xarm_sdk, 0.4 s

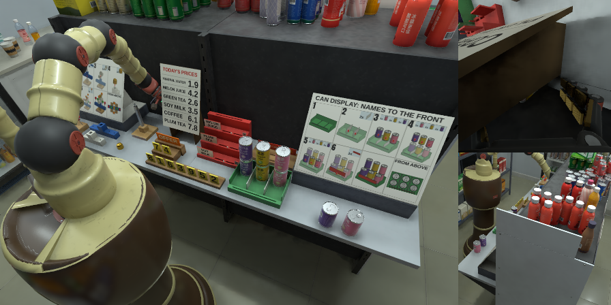R 621 372 921, 39 -55 -74, -23 72 -65, 115. Base. Camera 33 -592 1702, 48 54 -69, 70 -71 -6
arm.set_servo_cartesian([621.0, 372.4, 921.3, -138.6, 8.5, -154.5])
arm.set_gripper_position(743)
base.move(0.0, 0.0, 0.0)

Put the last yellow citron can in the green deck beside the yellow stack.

arm.set_servo_cartesian([618.1, 379.1, 924.0, -138.6, 8.5, -154.5])
arm.set_gripper_position(742)
